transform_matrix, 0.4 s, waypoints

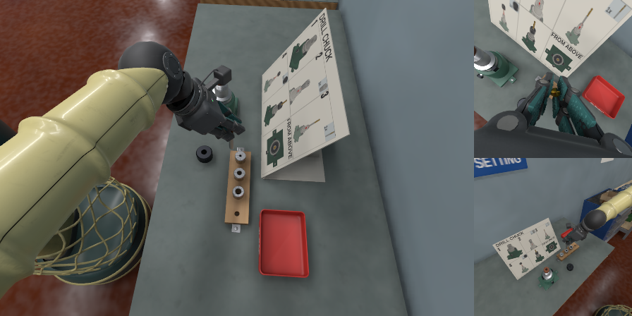R 764 -57 218, 50 11 -86, 21 -98 0, 11. Camera 729 -357 668, 8 44 -89, 99 -15 1
matrix: 0.839 0.210 0.502 0.764 0.178 -0.978 0.112 -0.057 0.514 -0.004 -0.858 0.218; gripper: 0.011

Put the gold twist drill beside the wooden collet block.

matrix: 0.857 0.032 0.514 0.764 0.028 -0.999 0.016 -0.189 0.514 0.001 -0.858 0.152; gripper: 0.000
